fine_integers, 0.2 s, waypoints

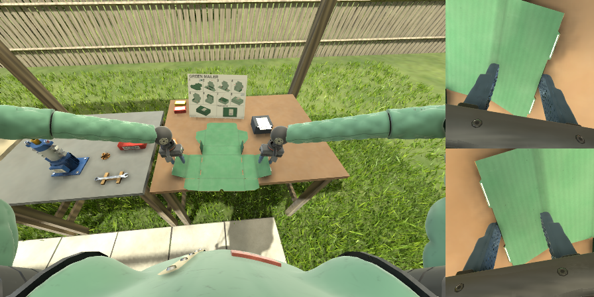R 633 -239 48, 0 12 -99, 0 99 12, 51. L 633 252 47, 0 -13 -99, 0 99 -13, 52. Base. Head 0 50. Camera 141 0 756, 64 0 -77, 0 -100 0
63312,-23883,4832,-34,-31349,-1933,5142,63254,25161,4743,38,-31340,2011,5172,0,0,0,3,8708

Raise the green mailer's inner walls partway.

63377,-21742,6931,-34,-31270,-2890,4990,63221,22948,6833,38,-31259,2973,4999,-8,-2,0,14,8702
